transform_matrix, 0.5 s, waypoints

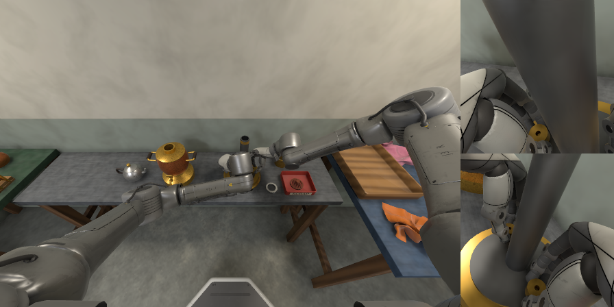R 637 -115 52, -20 18 -96, 70 72 -1, 16, tips 16 34 134, 24 65 135, 6 68 135, -11 62 131. L 637 -10 54, 19 -19 -96, -70 -72 0, 17, tips 16 -36 134, 25 -68 135, 6 -69 135, -11 -63 131. Base. Head 0 46. Camera 137 0 684, 69 0 -72, 0 -100 0
right matrix: -0.692 0.695 -0.196 0.637 0.672 0.719 0.180 -0.115 0.265 -0.007 -0.964 0.052; gripper: 0.016; thumb: 0.016 0.034 0.134; index: 0.024 0.065 0.135; middle: 0.006 0.068 0.135; ring: -0.011 0.062 0.131
left matrix: 0.692 -0.696 0.190 0.637 -0.670 -0.718 -0.190 -0.010 0.269 0.004 -0.963 0.054; gripper: 0.017; thumb: 0.016 -0.036 0.134; index: 0.025 -0.068 0.135; middle: 0.006 -0.069 0.135; ring: -0.011 -0.063 0.131
base: 0.000 0.000 0.000
head: 0.000 0.800

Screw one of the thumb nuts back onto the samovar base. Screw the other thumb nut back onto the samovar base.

right matrix: -0.237 0.969 -0.072 0.634 0.936 0.248 0.251 -0.116 0.261 -0.008 -0.965 0.052; gripper: 0.001; thumb: 0.017 0.054 0.128; index: 0.023 0.056 0.132; middle: 0.006 0.062 0.133; ring: -0.011 0.063 0.131
left matrix: 0.235 -0.970 0.062 0.636 -0.933 -0.243 -0.264 -0.009 0.271 0.004 -0.963 0.054; gripper: 0.002; thumb: 0.017 -0.054 0.128; index: 0.023 -0.057 0.132; middle: 0.006 -0.064 0.133; ring: -0.011 -0.064 0.131
base: 0.000 0.000 0.001
